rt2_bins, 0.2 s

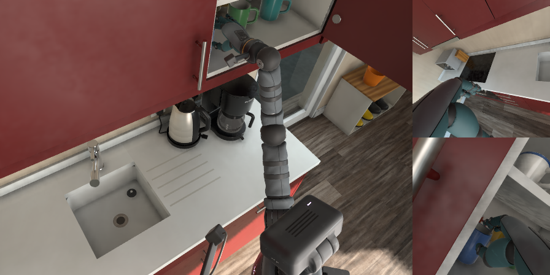R 365 -559 870, 48 -41 -78, 44 -65 62, 51, tips 17 51 120, 22 114 121, 4 118 123, -14 117 118, -36 121 88. L 370 184 827, 0 0 -100, -100 0 0, 96, tips 15 12 123, 21 -106 124, 4 -106 125, -13 -107 122, -28 -104 102. Camera 319 309 1484, 2 -63 -78, -98 -16 10

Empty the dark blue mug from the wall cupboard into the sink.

0 137 119 125 129 129 128 120 128 128 128 128 128 128 128 128 128 128 128 128 128 128 128 128 128 128 128 128 128 0 128 128 128 128 128 128 128 128 128 128 128 128 128 128 128
